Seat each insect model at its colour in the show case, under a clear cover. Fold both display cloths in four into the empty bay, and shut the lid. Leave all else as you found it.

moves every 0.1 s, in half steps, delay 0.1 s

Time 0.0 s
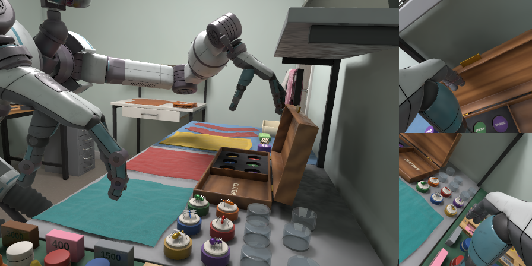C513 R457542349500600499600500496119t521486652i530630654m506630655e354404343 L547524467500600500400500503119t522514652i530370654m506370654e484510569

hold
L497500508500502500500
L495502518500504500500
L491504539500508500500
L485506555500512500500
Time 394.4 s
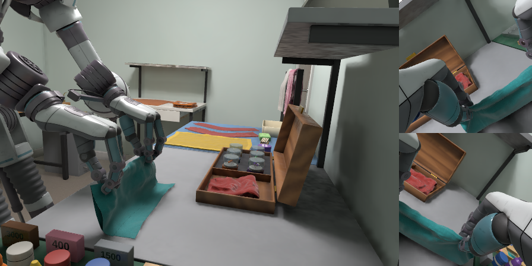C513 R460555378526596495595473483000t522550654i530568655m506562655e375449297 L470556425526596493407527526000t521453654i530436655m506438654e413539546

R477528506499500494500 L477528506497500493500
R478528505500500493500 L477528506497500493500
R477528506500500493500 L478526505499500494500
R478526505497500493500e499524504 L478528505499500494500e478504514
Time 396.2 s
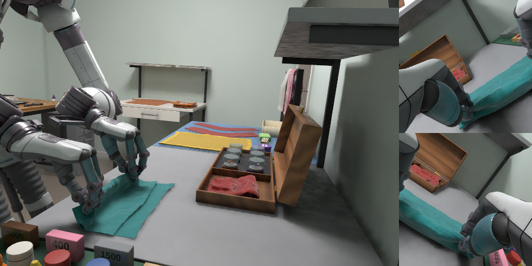C513 R450567380537593494591463484000t522550654i530568655m506562655e378458299 L461567427536593489411538525000t521453654i530436655m506438654e401542554

R516478494 L517478497499500497500
R515478496 L517478497
R517478497 L517478497
R518480498499500497500 L517478497e519494493
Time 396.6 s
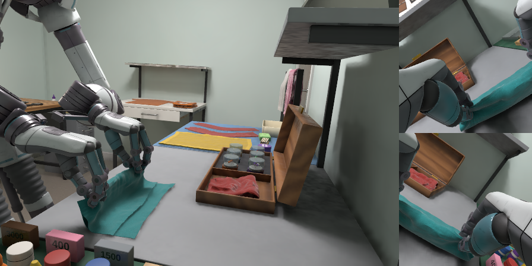C513 R453562379538592493591462484000t522550654i530568655m506562655e376456299 L464563427537592489411539525000t521453654i530436655m506438654e403541552

R519480496 L519480496e521494494
R519480496 L519482496499500497500e519494493
R521480494 L521480494
R519480496499500497500 L518480495
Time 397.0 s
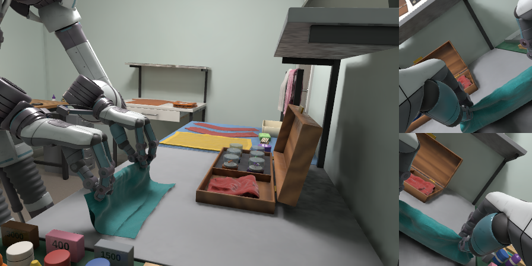C513 R457558379539592493590461484000t522550654i530568655m506562655e375455298 L468559426538592489411539525000t521453654i530436655m506438654e407540551

R518482495 L519480496
R519484496 L519484496499500497500
R523486494 L522486495
R525488495499500497500 L525490495
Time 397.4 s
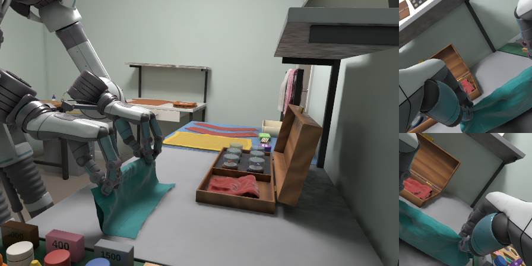C513 R461555378540591493590460484000t522550654i530568655m506562655e375453298 L472555425539591489412541525000t521453654i530436655m506438654e409540550

R525492495 L526492493
R525494495 L525494495498500499500e518492495
R525494495 L522494495e517492497
R519496496 L518496498499500497500e511494498
